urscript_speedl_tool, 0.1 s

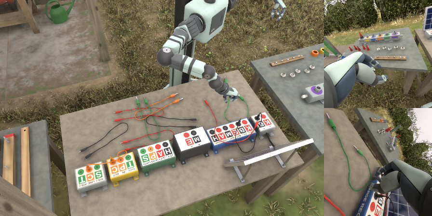R 373 1102 843, 10 99 -13, 96 -6 27, 14, tips 13 21 104, 12 58 105, 6 36 62, -8 34 55. L 747 987 1446, -31 84 -44, -82 0 57, 14, tips 13 -20 104, 13 -58 105, 6 -37 62, -9 -34 55. Base. Camera 1238, 0 81 58, 100 0 0

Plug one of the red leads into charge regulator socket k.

speedl(in_tool([0.072, -0.069, 0.013, -0.01, 0.77, -0.18]), a=5) # right
rq_move(209) # right
set_thumb([0.000, 0.000, 0.000]) # right
set_index([0.000, 0.000, 0.000]) # right
set_middle([0.000, 0.000, 0.000]) # right
set_ring([0.000, 0.000, 0.000]) # right
speedl(in_tool([0.000, 0.000, 0.000, 0.00, 0.00, 0.00]), a=5) # left
rq_move(211) # left
set_thumb([0.000, 0.000, 0.000]) # left
set_index([0.000, 0.000, 0.000]) # left
set_middle([0.000, 0.000, 0.000]) # left
set_ring([0.000, 0.000, 0.000]) # left
set_base([0.000, 0.000, 0.00])
